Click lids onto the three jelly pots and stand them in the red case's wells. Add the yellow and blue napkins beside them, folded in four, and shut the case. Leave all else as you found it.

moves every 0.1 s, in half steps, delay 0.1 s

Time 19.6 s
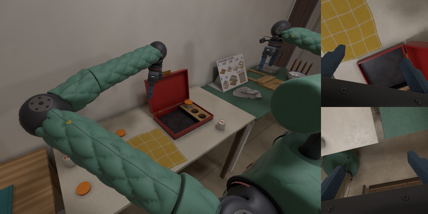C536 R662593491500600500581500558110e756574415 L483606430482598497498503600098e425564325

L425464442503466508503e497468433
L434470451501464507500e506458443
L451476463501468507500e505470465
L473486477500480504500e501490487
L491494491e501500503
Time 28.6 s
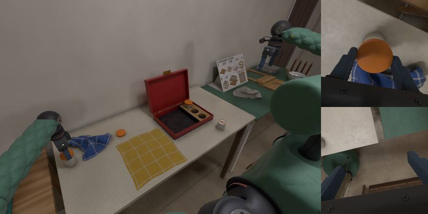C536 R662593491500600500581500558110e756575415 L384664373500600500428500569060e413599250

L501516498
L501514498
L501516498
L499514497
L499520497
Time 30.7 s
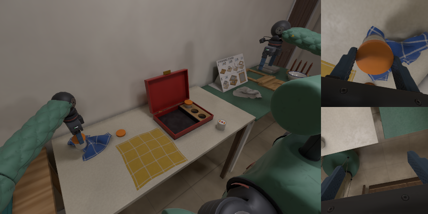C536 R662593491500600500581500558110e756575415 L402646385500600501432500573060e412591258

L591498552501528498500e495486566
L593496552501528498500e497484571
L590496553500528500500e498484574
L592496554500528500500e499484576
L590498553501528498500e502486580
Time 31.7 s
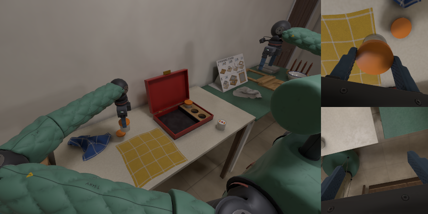C536 R662593491500600500581500558110e756575415 L452645415500600500479500598060e413581295

L591496552502530501500e520488592
L591496552502528501500e524492594
L591496552501528498500e527494596
L590498553501528498500e531496597
L588496553500528500500e534498596
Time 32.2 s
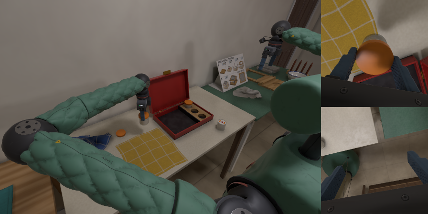C536 R662593491500600500581500558110e756575415 L478645430500600500506500600060e418578319

L589496551500528500500e538500596
L589496551501528498500e543498594
L592498554501528498500
L592496554502528501500
L590496553502528501500
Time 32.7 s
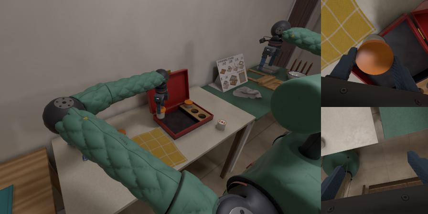C536 R662593491500600500581500558110e756575415 L502645446501600499532501595060e429576343

L591496552501528498500e558504590
L589496551501528498500
L589496551502528501500
L589498551502528501500e571512587
L589498551501528498500e574512584
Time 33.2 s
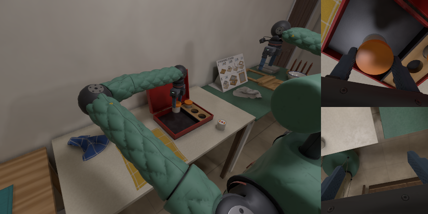C536 R662593491500600500581500558110e756575415 L527645461500600499556500583060e444577366

L585500549501528498500e573516577
L578502546502528501500e568520568
L561502536502528501500e558520557
L546502525500526500500e547516543
L524502511501516498500
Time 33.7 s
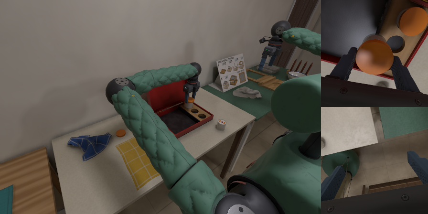C536 R662593491500600500581500558110e756574415 L549646475500600499576501565060e461579384

L506498501
hold
hold
hold
hold
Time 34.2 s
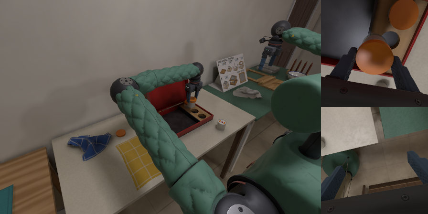C536 R662593491500600500581500558110e756574415 L552647476501600499581500559060e464580386

hold
L500496496
hold
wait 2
L524504515
L547514532
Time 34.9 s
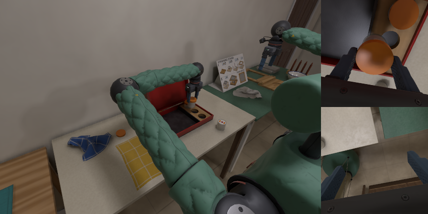C536 R662593491500600500581500558110e756574415 L552647476501600499581500559060e464580386

L546532529
L529544519
L512544508e521528521
L501536498
L500526496
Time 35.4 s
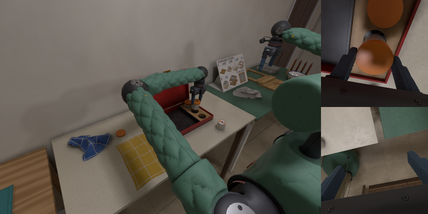C536 R662593491500600499581500558110e756574415 L561657483501600499581500559060e472586393

L500522496
L501522498
L501524498
L499522497
L499518497
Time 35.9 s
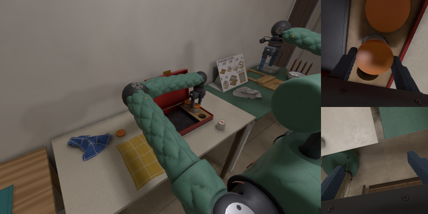C536 R662593491500600500581500558110e756574415 L562664483501600499581500559060e472590394

L499508497
hold
L499500497
hold
L499500497500500500518
hold
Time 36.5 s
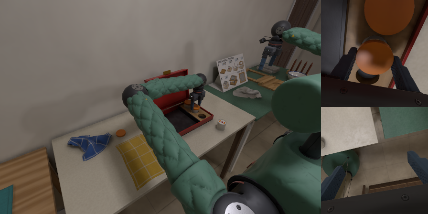C536 R662593491500600500581500558110e756574415 L561667483501600499581500559060e472592395

hold
hold
L498490495
L486462492e501484498
L472432485e489468486
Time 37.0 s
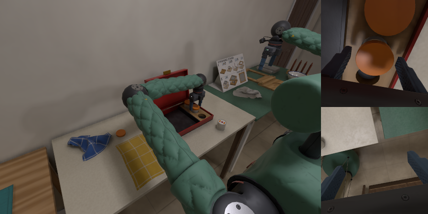C536 R662593491500600500581500558110e756574415 L561667483501600499581500559078e472592394

L446426474500502500500e467468470
L425440462e449478457
L408458456500504500500e436488447
L402480454500504500500e436500447
L401492456500504500500e439506446
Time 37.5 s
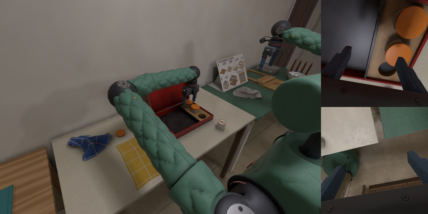C536 R662593491500600500581500558110e756574415 L545652475501600500582500558078e459583383

L400494453500504500503e438508442
L403498452500504500500e443510442
L400496453499504502500e445508438
L397496452499504502500e447510437
L400498453500504500500e450512436
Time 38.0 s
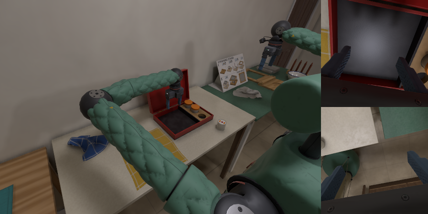C536 R662593491500600500581500558110e756575415 L518651463500600500584500554081e440583363

L398498454500504500500e454510436
L399498452
L399496452500504500503
L402496454e463516435
L400498453499504502500e468510435
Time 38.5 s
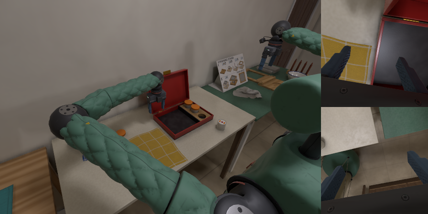C536 R662593491500600500581500558110e756575415 L490651451501600500586499551081e425586342

L399498452499504502500e470508434
L400496453500504500500e472512435
L399498452500504500500e475512434
Re493498510 L399506452500504500500
L400512453499504502500
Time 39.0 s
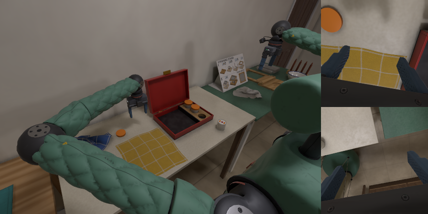C536 R662593491500600500581500558110e756575415 L463651439500600500588500548084e416588321

L408526456499504502500
L419540461500504500500
L439546470
L461544480500502500500e495518487
L481526489e498512499
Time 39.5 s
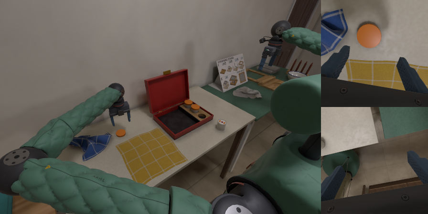C536 R662593491500600500581500558110e756574414 L440660428500600500589500545084e411595305

L494506495501502503500e500504504
Le501500507
L501496498500500500500
L501496498
L499502497
